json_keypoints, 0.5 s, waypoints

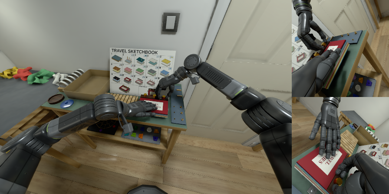R 587 -63 878, -1 6 -100, -6 100 6, 23, tips 16 28 125, 24 66 126, 6 66 125, -10 39 65, -21 39 58. L 453 56 831, 9 -8 -99, -67 73 -12, 30, tips 56 -104 75, 27 -143 96, 5 -154 101, -18 -145 98, -40 -123 85. Base. Head 4 33. Camera 171 7 1259, 73 6 -68, 7 -100 -1
{"right": {"points": [588.0, -70.2, 998.1, 588.3, -84.0, 877.0, 585.9, -41.1, 879.8], "thumb": [15.6, 27.8, 124.6], "index": [23.7, 65.7, 125.5], "middle": [6.2, 66.0, 124.9], "ring": [-10.0, 39.2, 64.5], "little": [-21.3, 39.3, 58.4]}, "left": {"points": [442.4, 65.6, 950.4, 436.0, 74.3, 828.2, 469.9, 37.6, 834.2], "thumb": [55.9, -103.5, 74.9], "index": [27.1, -143.3, 96.5], "middle": [5.0, -154.3, 101.3], "ring": [-18.0, -145.0, 97.6], "little": [-39.7, -122.7, 85.0]}, "base": [0.0, 0.0, 0.000], "head": [0.068, 0.571]}

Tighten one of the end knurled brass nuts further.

{"right": {"points": [591.7, -75.3, 995.6, 591.9, -88.7, 874.5, 589.7, -46.9, 877.1], "thumb": [14.4, 28.2, 124.2], "index": [23.7, 66.1, 125.5], "middle": [6.3, 66.1, 125.1], "ring": [-10.0, 40.2, 65.5], "little": [-21.2, 39.3, 59.2]}, "left": {"points": [447.0, 62.4, 941.1, 439.7, 70.6, 820.4, 463.2, 45.2, 822.2], "thumb": [56.0, -103.9, 75.2], "index": [27.2, -143.2, 96.5], "middle": [4.8, -135.1, 118.0], "ring": [-17.9, -144.4, 98.2], "little": [-40.0, -122.0, 85.6]}, "base": [0.1, -0.1, 0.000]}
